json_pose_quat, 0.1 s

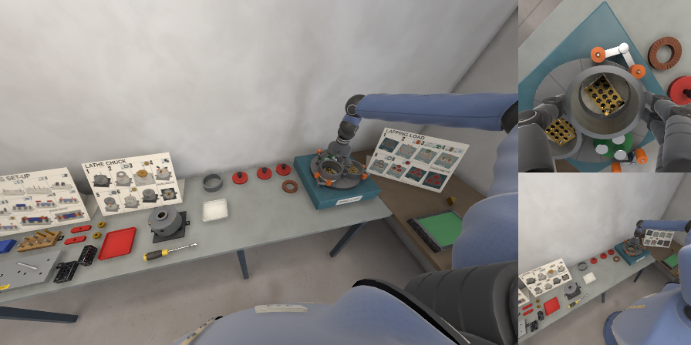R 727 -565 171, 1 0 -100, 66 75 0, 119, tips 0 -72 177, 15 70 178, -15 70 178. Base. Head -12 46. Camera 137 -28 855, 68 -14 -72, -21 -98 -1
{"arm": {"position": [0.727, -0.565, 0.171], "rotation": [0.005, 0.355, 0.935, 0.000], "gripper": 0.119, "thumb": [0.000, -0.072, 0.177], "index": [0.015, 0.070, 0.178], "middle": [-0.015, 0.070, 0.178]}, "base": [0.000, 0.000, 0.000], "head": [-0.211, 0.803]}

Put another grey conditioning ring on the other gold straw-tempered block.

{"arm": {"position": [0.726, -0.565, 0.167], "rotation": [0.006, 0.355, 0.935, 0.000], "gripper": 0.104, "thumb": [0.000, -0.046, 0.178], "index": [0.015, 0.049, 0.179], "middle": [-0.015, 0.050, 0.179]}, "head": [-0.208, 0.804]}
